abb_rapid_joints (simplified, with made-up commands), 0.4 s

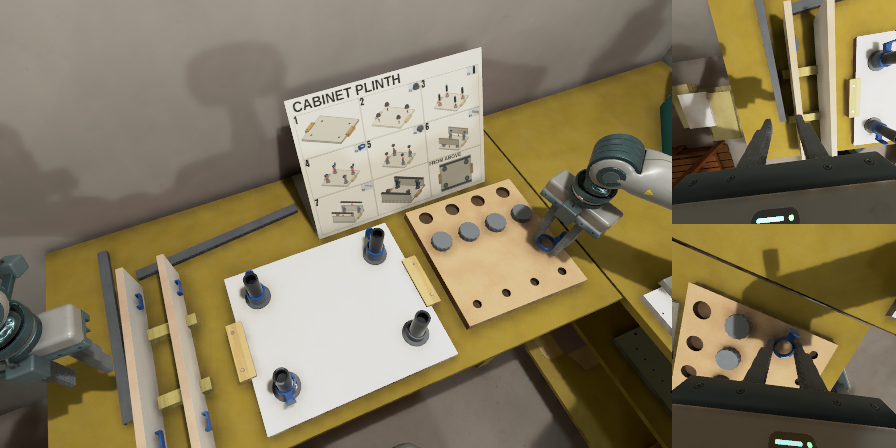R joints 84 77 -82 115 -90 93 -66, 490 -469 49, 0 0 -100, -97 -23 0, 38. L joints 131 63 -124 108 107 -88 39, 532 421 169, 0 0 -100, 0 -100 0, 44. Torso joints 606. Base. Camera 245 114 817, 50 -19 -84, -37 -93 -1
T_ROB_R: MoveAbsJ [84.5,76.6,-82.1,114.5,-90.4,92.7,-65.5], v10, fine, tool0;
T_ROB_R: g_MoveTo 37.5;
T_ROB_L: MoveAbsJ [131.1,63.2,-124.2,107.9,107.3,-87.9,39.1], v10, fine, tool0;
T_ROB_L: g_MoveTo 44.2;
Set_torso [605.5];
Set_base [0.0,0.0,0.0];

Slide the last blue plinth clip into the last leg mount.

T_ROB_R: MoveAbsJ [87.9,71.5,-80.1,121.8,-86.6,97.1,-37.3], v200, fine, tool0;
T_ROB_R: g_MoveTo 27.5;
Set_base [0.1,0.0,0.0];
